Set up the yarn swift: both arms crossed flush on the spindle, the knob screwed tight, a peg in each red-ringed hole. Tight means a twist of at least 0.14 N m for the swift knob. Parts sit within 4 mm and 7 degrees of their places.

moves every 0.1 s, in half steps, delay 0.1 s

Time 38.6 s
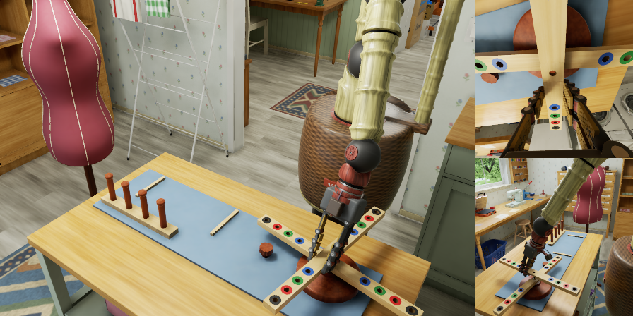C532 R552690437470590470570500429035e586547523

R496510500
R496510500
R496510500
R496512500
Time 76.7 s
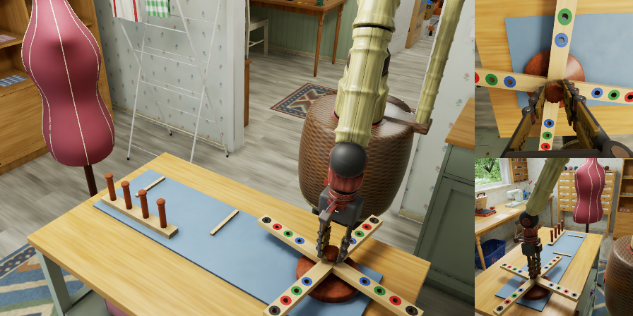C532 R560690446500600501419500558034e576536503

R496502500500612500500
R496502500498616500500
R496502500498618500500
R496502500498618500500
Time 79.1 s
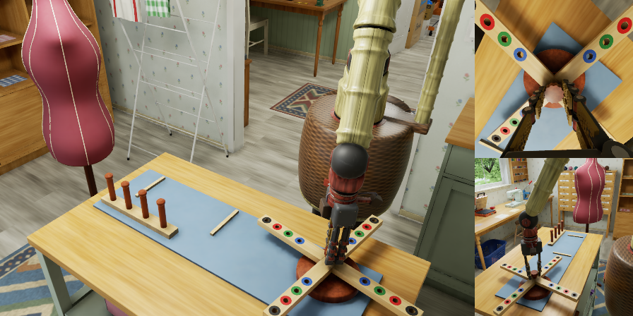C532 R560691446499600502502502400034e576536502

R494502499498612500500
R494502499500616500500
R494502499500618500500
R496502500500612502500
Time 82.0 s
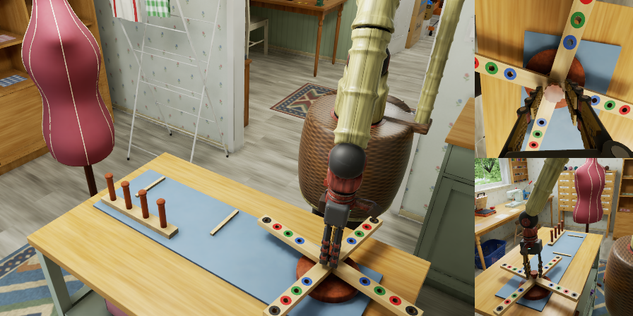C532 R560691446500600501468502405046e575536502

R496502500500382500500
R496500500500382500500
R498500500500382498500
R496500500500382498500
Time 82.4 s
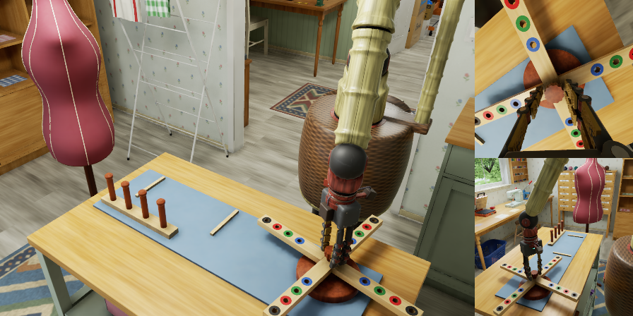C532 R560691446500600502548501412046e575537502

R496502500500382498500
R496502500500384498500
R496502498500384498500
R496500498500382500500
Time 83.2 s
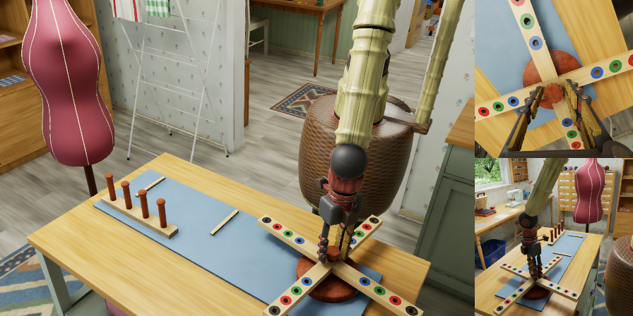C532 R560691446500600502584499554046e576536501

R496502500498382500500
R498500500500382500500
R498500500500382500500
R496500500500384498500
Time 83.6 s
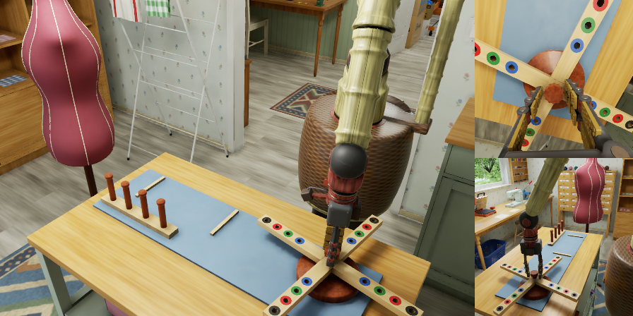C532 R560691446499600501517499599046e576536502

R496502500500384498500
R496502500500382498500
R498502500500382500500
R498500500500406500500
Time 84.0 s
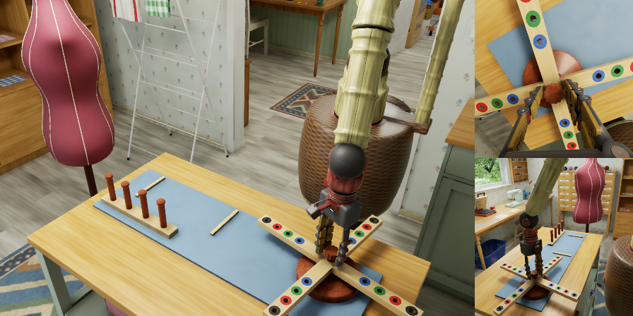C532 R560691446500600501439499580046e575536501

R498500500500450500500
hold
hold
hold
R496502502500500500474
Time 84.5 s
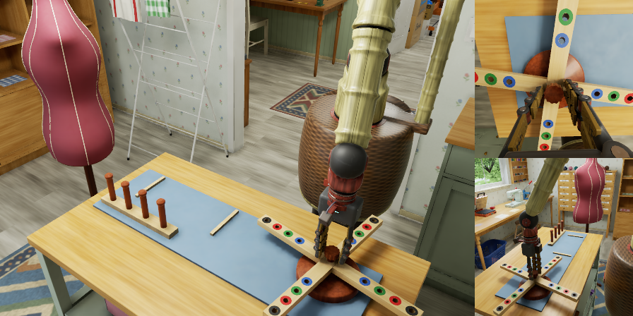C532 R560691446500600501417499556046e575536502

Re515518506
hold
hold
Re512512497
hold
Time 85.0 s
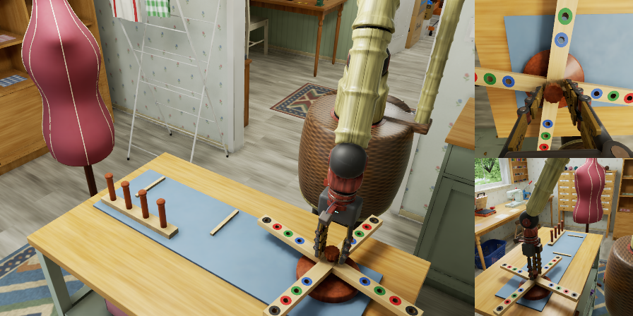C532 R560691446499600501417499556044e576537503

hold
hold
R496500500
hold
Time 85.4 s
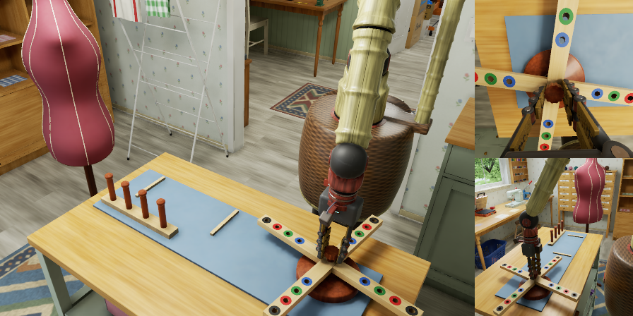C532 R560691446500600501417499556034e576537503

R496500500500526500500
R496500500500568500500
R496500500500604500500
R496500500500616500500
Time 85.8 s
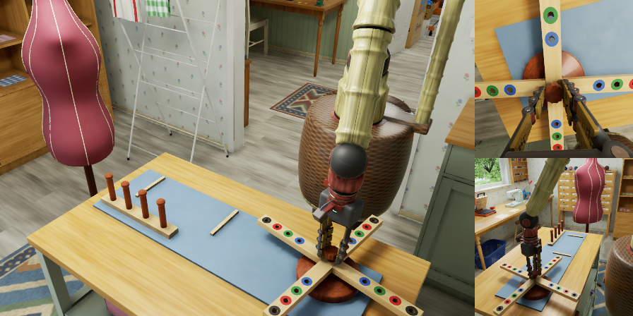C532 R560691446500600501437499578034e576537503

R496500500498618500500
R496500500498618500500
R496500500498618500500
R496502500498618500500
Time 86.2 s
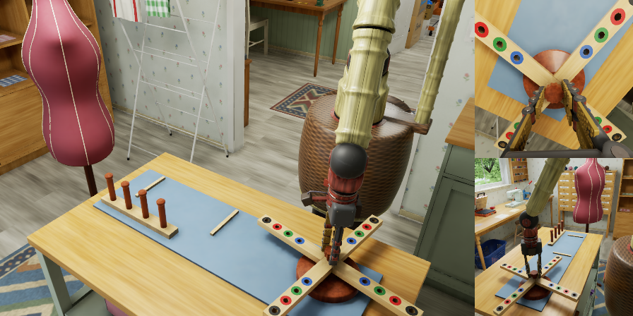C532 R560691446499600501515499599034e576537503

R496502500498618500500
R496502500498618500500
R496502500500600500500
R496500500500572500500
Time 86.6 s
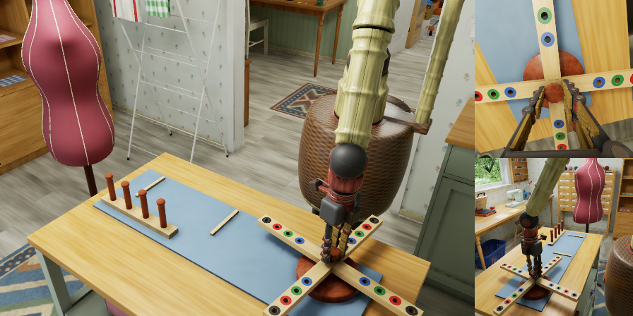C532 R560691446500600501582500557034e576537503

R496500500500550502500
R496500500500540502500
R496500500500538500500
R496500500498538500500
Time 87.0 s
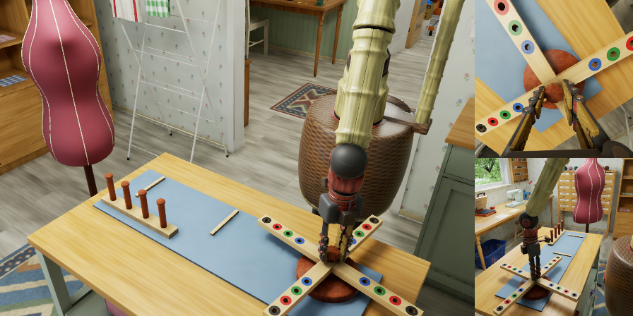C532 R560691446499600501597500525034e576537503

R496502500498556502500
R496502500500584502500
R496502500500606500500
R496502500500616500500
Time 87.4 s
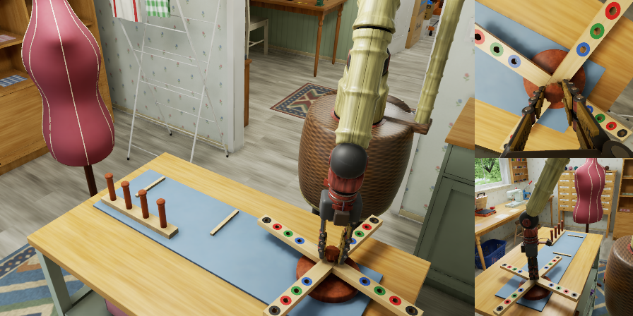C532 R560691446499600501598501478034e576537503

R496502500500602502500
R496502500500572502500
R496502500500550500500
R496502500500540500500
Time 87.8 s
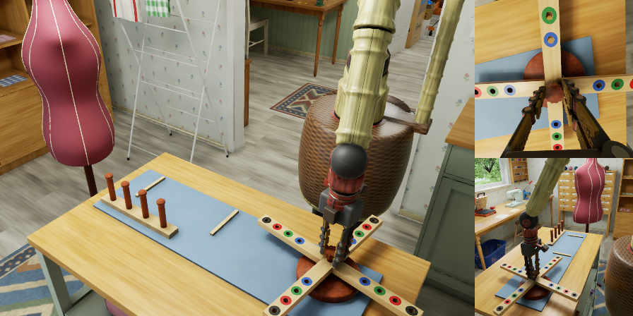C532 R560691446499600501566501425034e576537503

R496502500500538500500
R496502500500538500500
R496502500500556500500
R496502500500584502500
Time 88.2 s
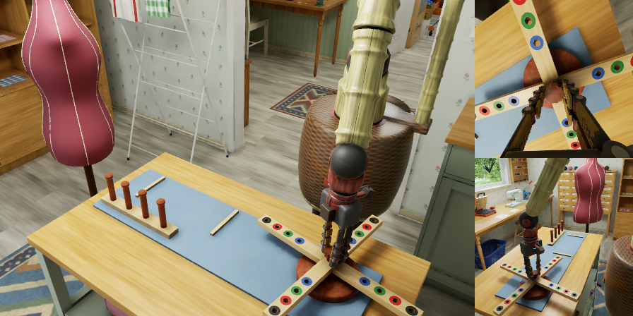C532 R560691446499600501543501410034e576537502

R496502500500608502500
R496502500500616500500
R496502500498602500500
R496502500500572500500
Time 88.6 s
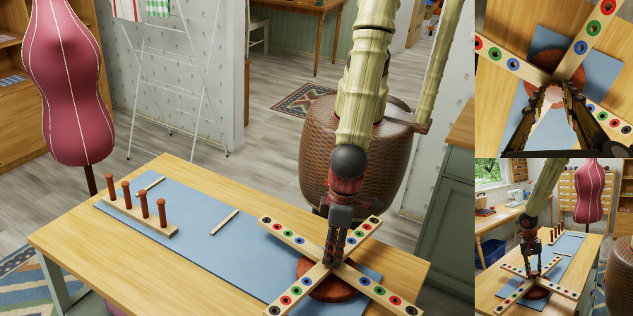C532 R560691446500600502471502404034e576537502

R496502500500548500500
R496502500500540502500
R496502500500538502500
R496502500500538500500
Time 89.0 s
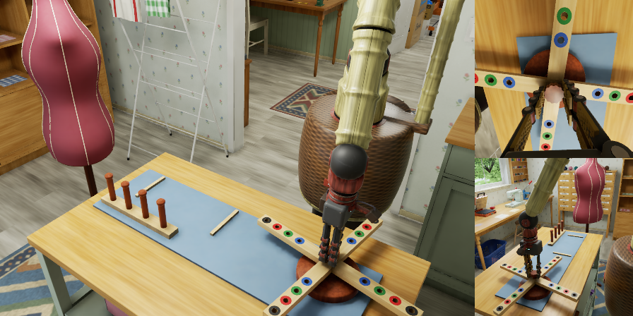C532 R560691446499600502439501420034e576537502

R496502500498556500500
R496502500498584500500
R496502500500608500500
R496502500500616502500
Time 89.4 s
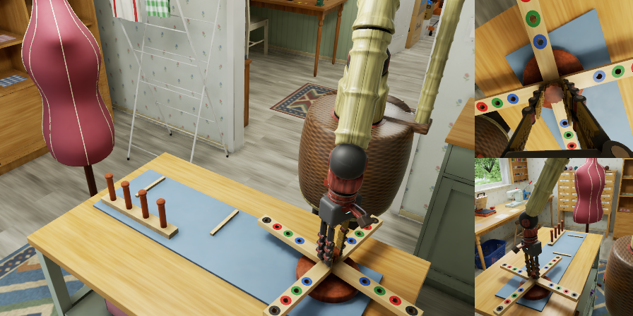C532 R560691446500600501410501456034e576537502

R496502500500592502500
R496502500500548500500
R496500500500516500500
hold
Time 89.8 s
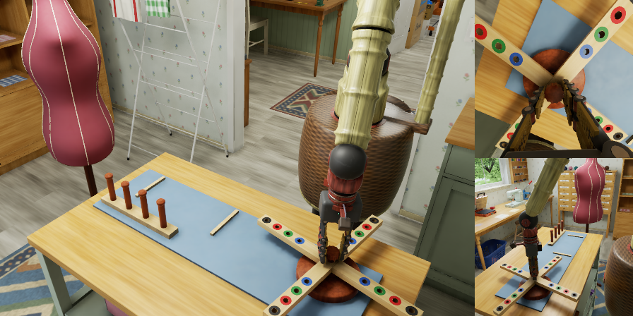C532 R560691446500600501400500507034e576537502

hold
R496500500500498500512
hold
hold
hold
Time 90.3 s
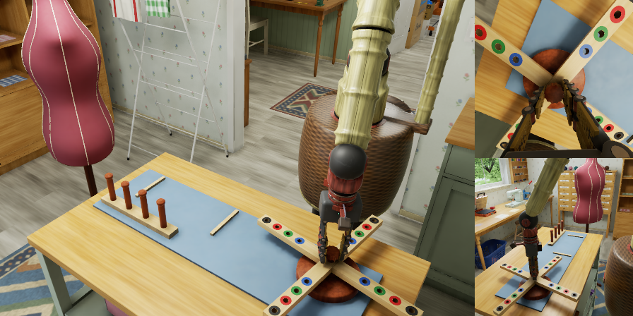C532 R560691446500600501400500507034e576537502

hold
R496502500
hold
hold
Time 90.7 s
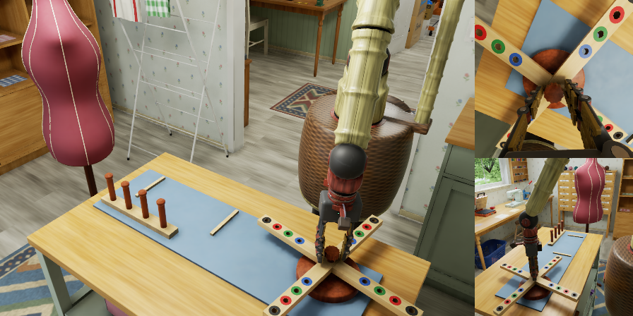C532 R560691446500600501400500507046e576537502

R496500500500492500500
R496500500500454500500
R498500500500412500500
R498502500500388498500
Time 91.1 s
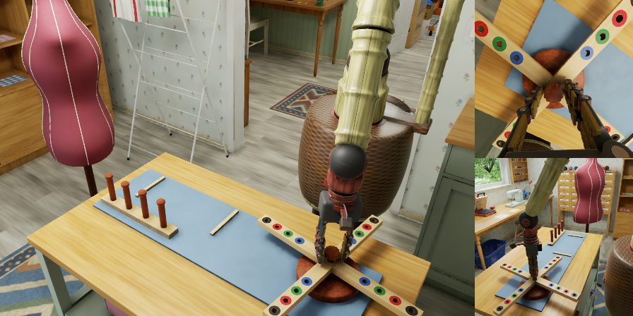C532 R560691446500600501400500496046e576537502

R496502500500384498500
R496502500500384498500
R496500500500382498500
R498500500500382498500
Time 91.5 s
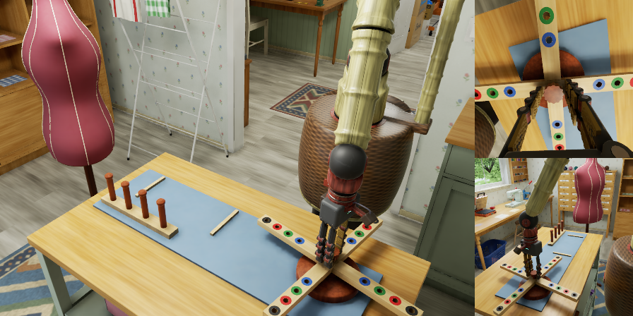C532 R560691446500600501441501419046e576537502

R496500500500382498500
R496502500500382500500
R496502500500382500500
R498502500500382498500
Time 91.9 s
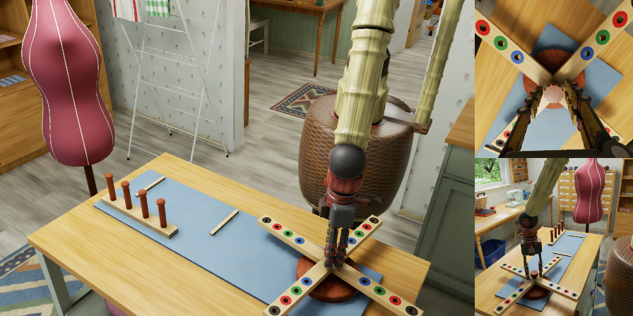C532 R560691446500600501509501400046e576537502

R496500500500382498500
R496500500500382498500
R496502500500384500500
R498502500500384500500
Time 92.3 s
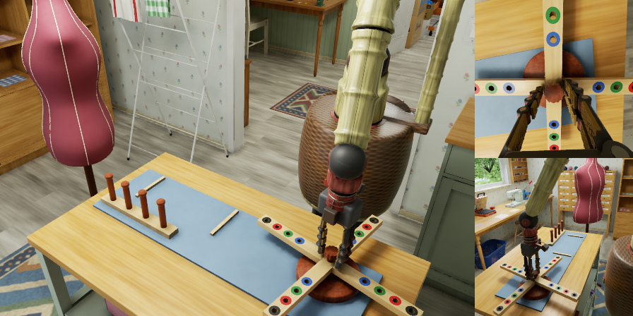C532 R560691446500600501579501439046e575537502

R498502502500382498500
R496500500502382498500
R496502500500382500500
R496502500500382500500
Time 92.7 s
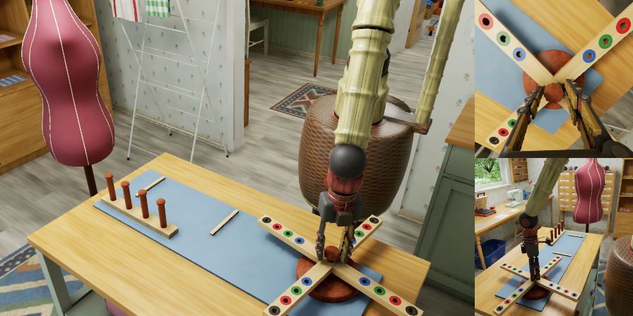C532 R560691446500600502599500516046e575537502

R498502502500382498500
R496500500500382498500
R496502500500382498500
R496502500500382500500
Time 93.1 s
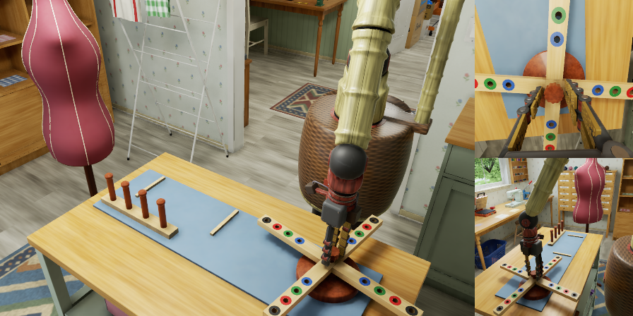C532 R560691446500600501555499584046e575537502

R498502500500384500500
R498500500500384498500
R498500500500382498500
R496500500500382498500
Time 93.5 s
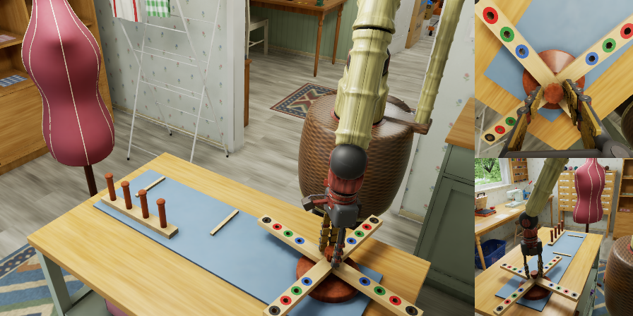C532 R560691446500600501476499597046e576537502

R496502500500390500500
R496502500500428500500
R498502500500470500500
hold
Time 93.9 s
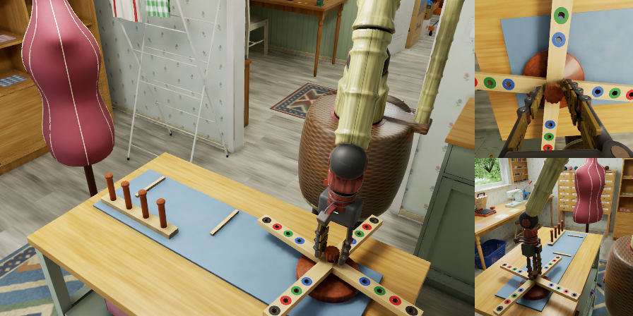C532 R560691446499600501419499558046e576537502

R496500500
hold
R496500500500500498474
hold
R496502500500500500500
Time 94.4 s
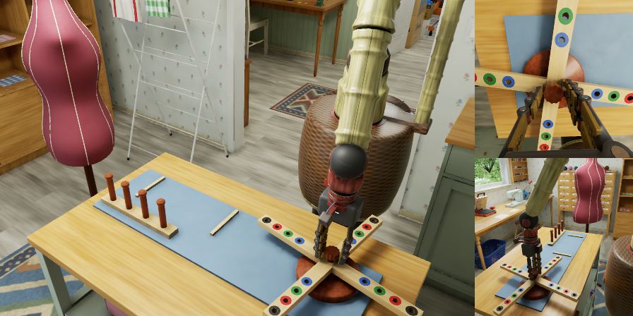C532 R560691446500600501417499556046e575537502

hold
hold
hold
hold
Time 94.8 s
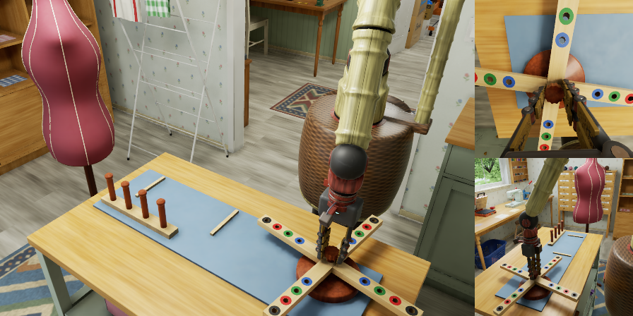C532 R560691446499600501417499556035e576537502

hold
R496500502500522500500
R496500502500562500500
R496500502500594500500
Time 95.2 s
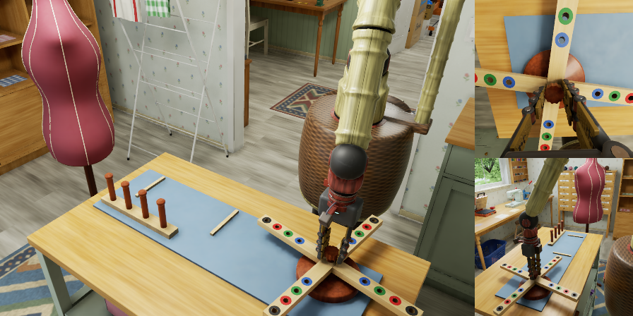C532 R560691446500600501420499560034e576537502

R496500502500608500500
R496500502500610500500
R496500500500608502500
R496500500498608502500
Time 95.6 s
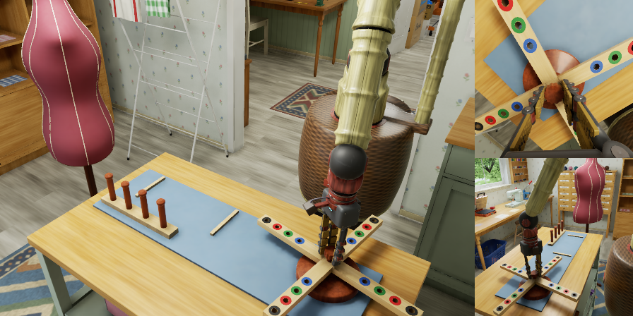C532 R560691446500600501476499597034e575537502

R496500500498608502500
R496500500498608500500
R496500500498608500500
R496500500498608500500
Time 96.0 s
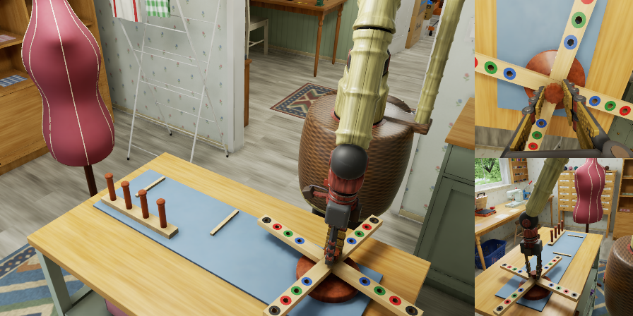C532 R560691446499600501549500587034e576537502

R496500500498608502500
R496502500498608502500
R496502500498608502500
R496502500500608502500
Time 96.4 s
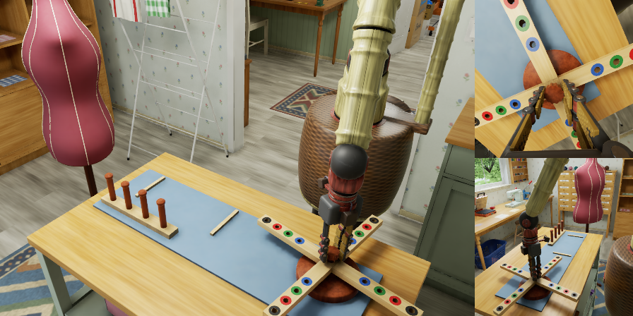C532 R560691446499600501595501530034e576537502

R496502500500608502500
R496502500500606502500
R496502500498606502500
R496502500500608502500
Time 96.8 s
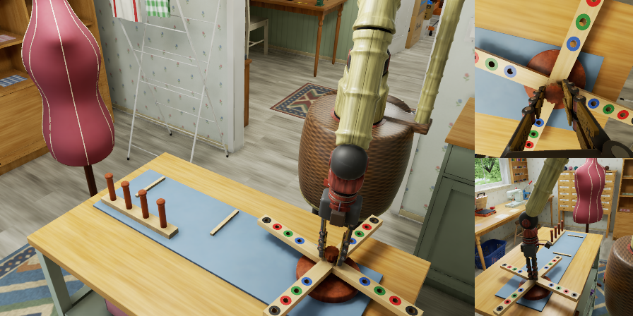C532 R560691446499600502590502457034e576537501

R496502500500608502500
R496502500500598502500
R496502500500578502500
R496502500500558502500
